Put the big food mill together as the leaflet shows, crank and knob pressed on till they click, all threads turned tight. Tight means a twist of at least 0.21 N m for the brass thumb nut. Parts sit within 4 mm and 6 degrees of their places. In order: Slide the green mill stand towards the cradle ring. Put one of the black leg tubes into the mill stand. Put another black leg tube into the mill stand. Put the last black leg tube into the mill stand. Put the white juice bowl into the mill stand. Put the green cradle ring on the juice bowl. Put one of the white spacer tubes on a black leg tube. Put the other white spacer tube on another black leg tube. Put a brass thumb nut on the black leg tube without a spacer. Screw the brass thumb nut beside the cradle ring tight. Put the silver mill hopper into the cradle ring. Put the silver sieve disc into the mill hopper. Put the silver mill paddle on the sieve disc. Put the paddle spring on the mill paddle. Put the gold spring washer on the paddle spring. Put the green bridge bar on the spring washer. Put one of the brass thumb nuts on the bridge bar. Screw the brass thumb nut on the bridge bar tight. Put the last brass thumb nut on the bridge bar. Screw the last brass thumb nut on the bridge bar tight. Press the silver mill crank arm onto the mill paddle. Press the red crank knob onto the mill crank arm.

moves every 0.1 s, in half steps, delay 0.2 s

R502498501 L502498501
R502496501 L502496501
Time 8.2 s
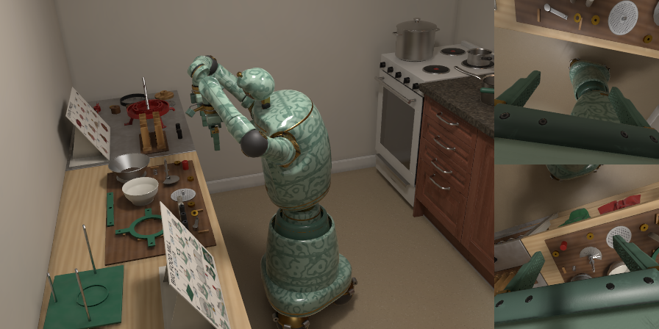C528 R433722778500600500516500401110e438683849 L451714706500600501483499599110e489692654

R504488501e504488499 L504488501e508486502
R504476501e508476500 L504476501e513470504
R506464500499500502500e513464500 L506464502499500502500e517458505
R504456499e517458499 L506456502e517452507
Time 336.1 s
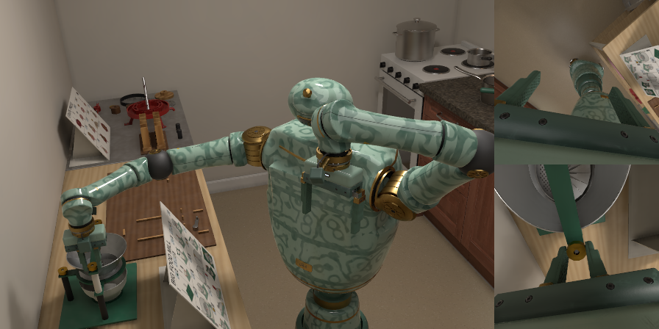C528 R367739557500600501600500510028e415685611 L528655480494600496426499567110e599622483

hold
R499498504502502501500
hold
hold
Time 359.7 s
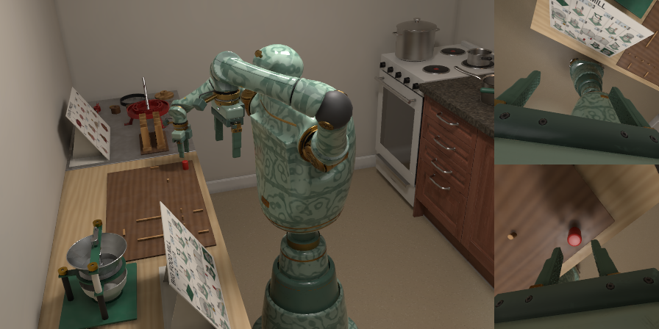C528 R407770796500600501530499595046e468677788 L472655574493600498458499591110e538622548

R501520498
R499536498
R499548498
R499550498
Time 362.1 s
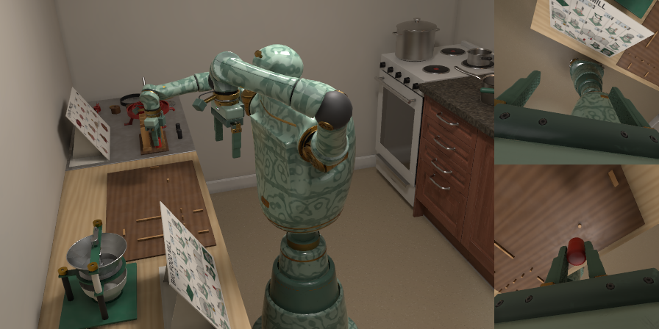C528 R383738763500600501518499598026e454678782 L472655573493600498458499591110e538622548

R480432469500498500500
R491458487500498500500
hold
hold
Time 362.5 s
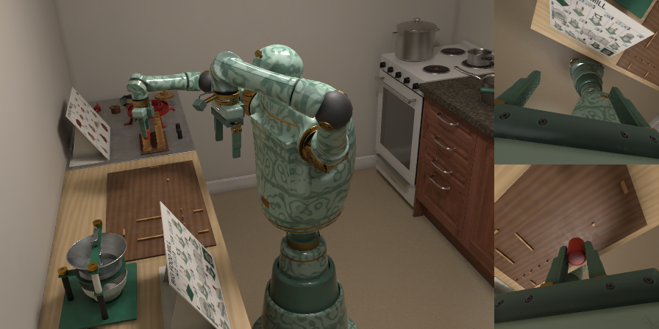C528 R376723753500600501515499599026e444677775 L472655573493600498458499591110e538622548

hold
hold
B500501501
B502505510
B505514526
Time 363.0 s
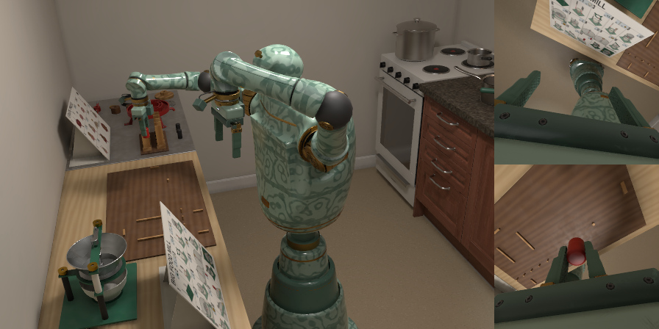C528 R376722753500600501515499599026e444677775 L472655573493600498458499591110e538622548

B508524543
B510532556
B511536563
B510536564
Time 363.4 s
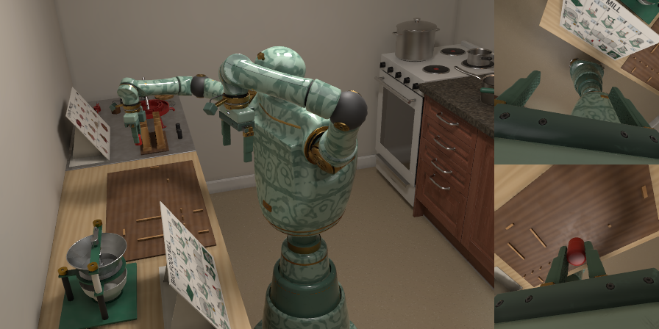C528 R370723737500600501508499600026e437677763 L478655565493600497452499588110e547622543

B509532557
B508524544
B505514527
B503507513
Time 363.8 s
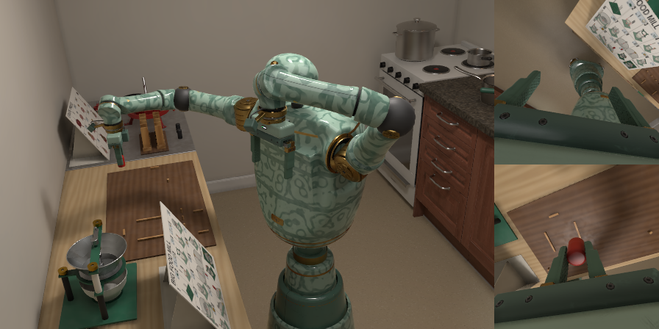C528 R363722687500600502488498599026e423677729 L502655539494600497436499576110e571622533

B505507515
B510514530
R502498492500500500500 B516523547
B520529559
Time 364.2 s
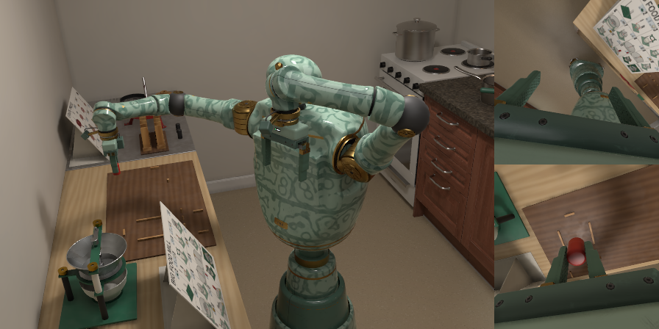C528 R361723674500600501482499598026e419677717 L509654535494600495431499573110e579622531

B521532564
B520531562
B517526553
B513519540
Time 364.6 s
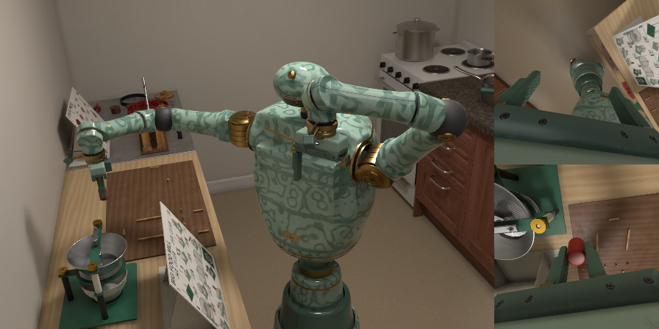C528 R360722627500600501466499594026e410677684 L530655515495600495420499560110e598622526

B507510522
hold
hold
hold
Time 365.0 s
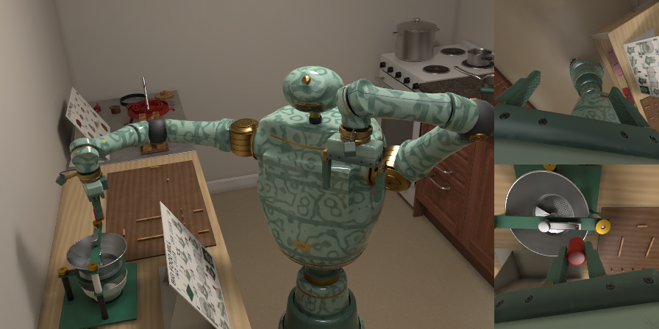C528 R364722602499600502457498590026e407677659 L544655507495600495414498551110e613622524

hold
hold
hold
hold
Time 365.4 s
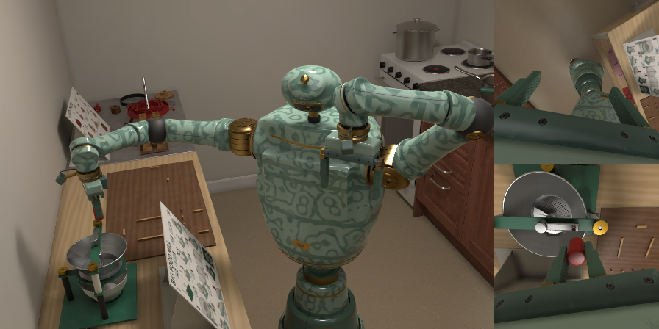C528 R363722603500600501457499590026e407677660 L543655508495600494414499552110e613622524

hold
R500498500
hold
R502500501
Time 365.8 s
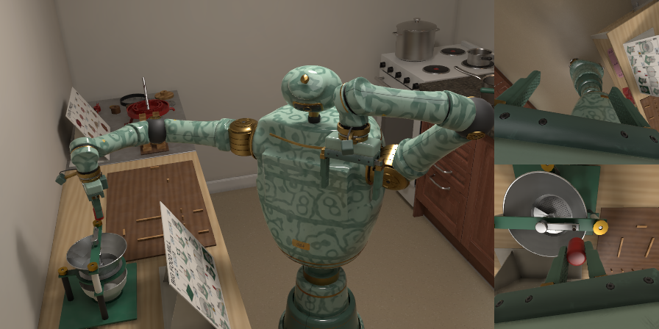C528 R363722603500600501457499590026e407677659 L543655509495600494414499552110e613622524

R502504501
R501506502499500502500
R500508500
R500510500499500504500
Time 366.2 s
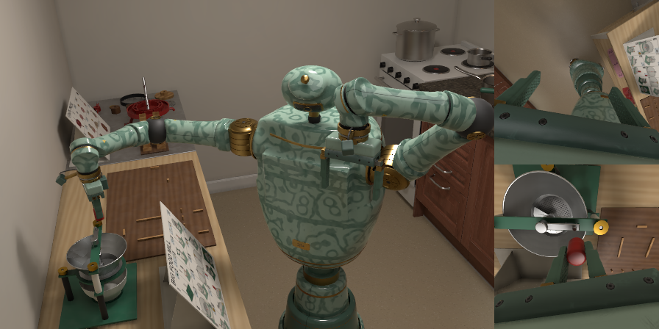C528 R363723603500600501457499590026e407677659 L543655508495600494414499552110e613622524

R502510501
R501506502
hold
hold
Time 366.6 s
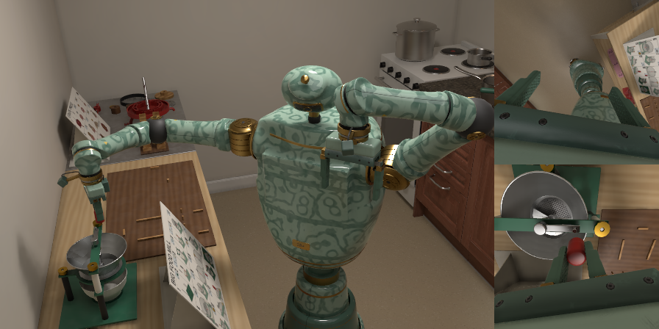C528 R363725603498600500457499590026e408677661 L543655508495600494414499552110e613622524

R500500500
R496502499
R492504498
R485506493
R481508492
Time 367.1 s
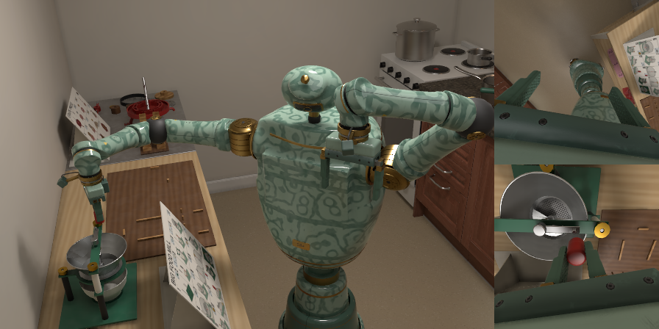C528 R363725603498600500457499590026e407677660 L543655508495600494414499552110e613622524

R484508491
R487506494
R494504498
R500504500499500502500
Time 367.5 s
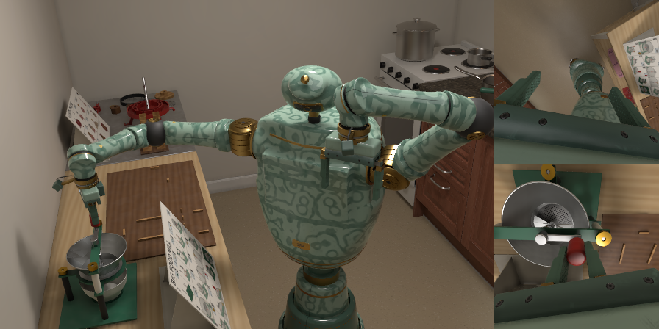C528 R359727601498600500457499590026e406678657 L543655508495600494414499552110e613622524

R500506500
R500510500
R500510500
R502508501
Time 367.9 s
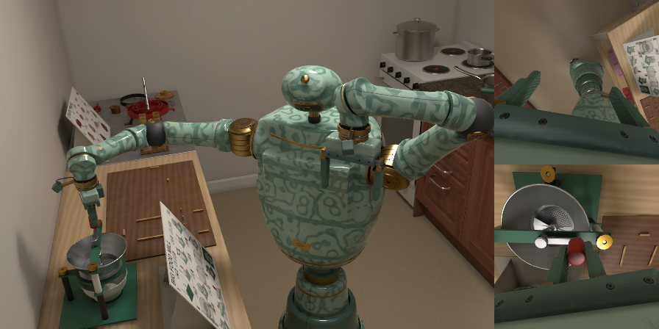C528 R358729601497600500457498590026e406678657 L543655508495600494414499552110e613622524

hold
hold
hold
hold
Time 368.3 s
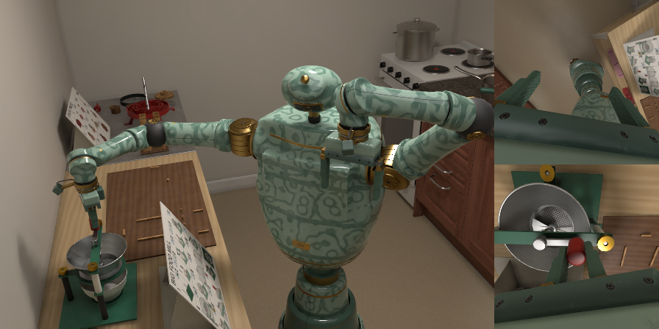C528 R359730601497600500457498590026e406679657 L543655508495600494414499552110e613622524

R500502500
R500508500
R500516500
R499522502
R502522501
R502524501
